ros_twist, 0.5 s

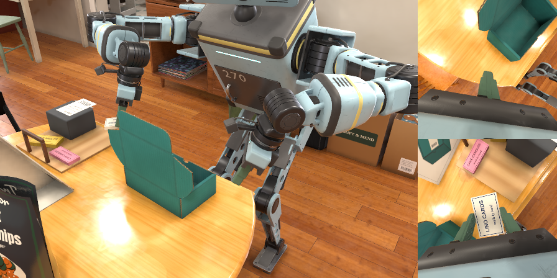R 524 -196 127, 23 -20 -95, -70 -71 -2, 55. L 570 267 138, 17 -38 -91, -89 -45 2, 0. Base. Camera 1184 651 690, -68 -52 -52, -61 80 0

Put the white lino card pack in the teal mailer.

right_twist: {linear: {x: -0.027, y: 0.159, z: 0.000}, angular: {x: 0.02, y: -0.02, z: 0.68}}
right_gripper: {position: 0.045}
left_twist: {linear: {x: 0.000, y: 0.000, z: 0.000}, angular: {x: 0.00, y: 0.00, z: 0.00}}
left_gripper: {position: 0.000}
cmd_vel: {linear: {x: 0.000, y: 0.000}, angular: {z: 0.000}}
